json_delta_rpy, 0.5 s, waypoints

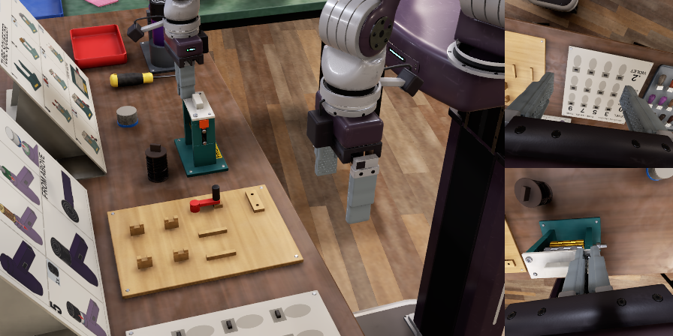R 449 -212 125, 0 1 -100, 11 -99 -1, 8. L 356 332 250, 0 0 -100, 0 100 0, 94. Base. Camera 664 966 767, -23 -79 -57, -96 29 0

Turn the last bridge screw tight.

{"right": {"position": {"x": 0.0, "y": -0.8, "z": 0.7}, "rotation": {"roll": -0.6, "pitch": -0.1, "yaw": 25.2}, "grip": 0.24}, "left": {"position": {"x": -0.1, "y": -0.3, "z": 0.1}}, "base": {"forward": -0.1, "left": -0.2, "turn_left": 0.0}}
